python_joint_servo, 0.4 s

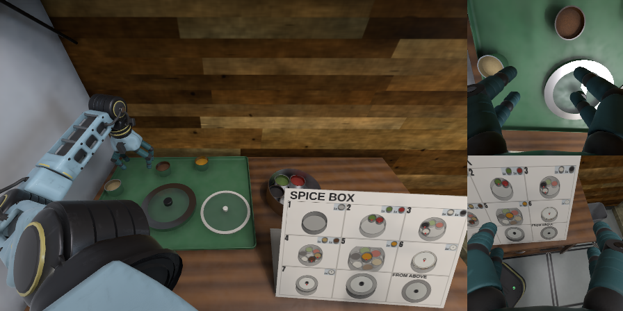R joints 9 55 6 141 -112 80 -82, 442 -199 296, 60 43 -67, 61 -79 4, 112, tips 19 -66 131, 19 66 131, -19 66 131, -19 -66 131. L joints -44 52 65 95 -117 100 -72, 235 653 148, 6 6 -100, 75 -66 1, 67, tips 19 42 131, 19 -42 131, -19 -42 131, -19 42 131. Torso joints 730. Base. Head 45 42. Camera 110 60 637, 52 52 -67, 71 -71 0
right.servo_j([0.160, 0.955, 0.101, 2.469, -1.952, 1.391, -1.435])
right.gripper.move(0.112)
right.move_thumb(0.019, -0.066, 0.131)
right.move_index(0.019, 0.066, 0.131)
right.move_middle(-0.019, 0.066, 0.131)
right.move_ring(-0.019, -0.066, 0.131)
left.servo_j([-0.759, 0.906, 1.126, 1.659, -2.049, 1.747, -1.255])
left.gripper.move(0.067)
left.move_thumb(0.019, 0.042, 0.131)
left.move_index(0.019, -0.042, 0.131)
left.move_middle(-0.019, -0.042, 0.131)
left.move_ring(-0.019, 0.042, 0.131)
torso.move(0.730)
base.move(0.000, 0.000, 0.000)
head.move(0.785, 0.734)

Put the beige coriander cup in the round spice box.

right.servo_j([0.160, 0.955, 0.100, 2.469, -1.954, 1.392, -1.434])
left.servo_j([-0.804, 0.943, 1.195, 1.284, -2.032, 1.647, -1.974])
left.gripper.move(0.068)
left.move_ring(-0.019, 0.042, 0.132)
